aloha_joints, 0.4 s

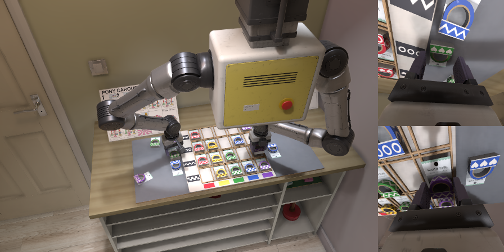R joints -12 22 -46 109 6 -85 44, 205 -116 61, 1 0 -100, 8 -100 0, 50. L joints 20 57 -81 106 34 -57 -102, 253 306 56, 0 0 -100, -24 97 0, 60. Torso joints 708. Base. Camera -792 287 1183, 73 -5 -68, -11 -99 -5
[0.354, 0.987, -1.413, 1.847, 0.588, -0.990, -1.775, 0.64, -0.204, 0.389, -0.798, 1.906, 0.109, -1.479, 0.772, 0.54, 0.708, 0.000, 0.000, 0.000]

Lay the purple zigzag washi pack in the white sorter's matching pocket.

[0.345, 0.954, -1.419, 1.785, 0.581, -0.960, -1.786, 0.64, -0.198, 0.380, -0.798, 1.849, 0.117, -1.436, 0.762, 0.53, 0.708, 0.000, 0.000, 0.000]
